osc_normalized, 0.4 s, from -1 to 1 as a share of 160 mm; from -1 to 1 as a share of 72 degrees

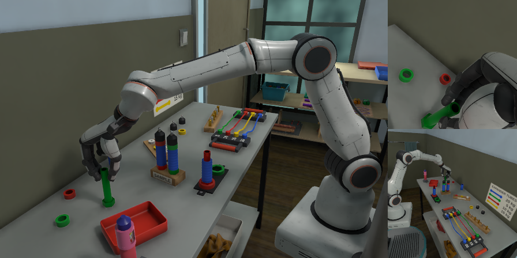R 596 471 110, 1 0 -100, 93 37 1, 17, tips 21 44 176, 33 83 178, 9 82 178, -14 57 94, -30 55 84. Base. Camera -74 828 567, 61 -68 -41, -75 -66 -1

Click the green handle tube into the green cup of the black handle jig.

[-0.004, -0.002, 0.049, 0.000, 0.000, 0.000, 1.00, 0.006, 0.031, -0.009, 0.002, -0.014, -0.005, 0.000, -0.014, -0.010, 0.000, -0.001, -0.010, 0.005, 0.007, -0.006, 0.000, 0.000, 0.000]
